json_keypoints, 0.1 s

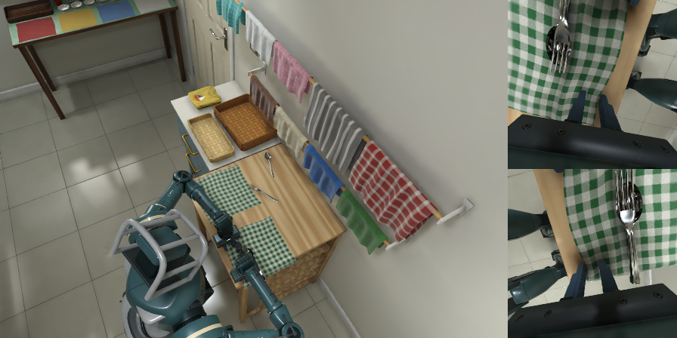R 321 -19 13, 3 9 -100, 100 1 3, 25. L 325 136 14, 5 -9 -99, -100 1 -5, 25. Base. Camera 72 -460 1510, 30 50 -81, 88 -48 3
{"right": {"points": [316.8, -29.8, 133.0, 298.3, -19.5, 12.7, 342.9, -18.9, 14.2]}, "left": {"points": [318.8, 146.2, 133.2, 302.5, 135.6, 12.8, 347.0, 135.4, 15.0]}, "base": [0.0, 0.0, 0.000]}

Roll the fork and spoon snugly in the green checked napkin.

{"right": {"points": [321.7, -30.4, 129.9, 307.0, -19.7, 9.6, 346.7, -19.5, 11.3]}, "left": {"points": [323.8, 146.2, 131.1, 311.0, 135.3, 10.7, 350.9, 135.1, 13.1]}, "base": [-0.1, 0.0, 0.000]}
